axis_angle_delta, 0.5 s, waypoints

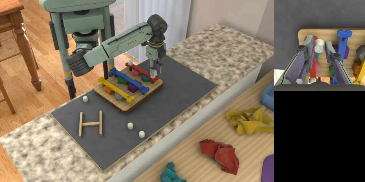R 547 277 151, 0 0 -100, 52 -86 0, 22. Base. Camera 1500 -88 954, -71 20 -68, 28 96 0

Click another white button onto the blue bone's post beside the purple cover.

position: 3.1 -6.5 -1.7; rotation: -0.72 0.70 0.01 0.1; gripper: 0.0
base: 0.0 0.0 0.0
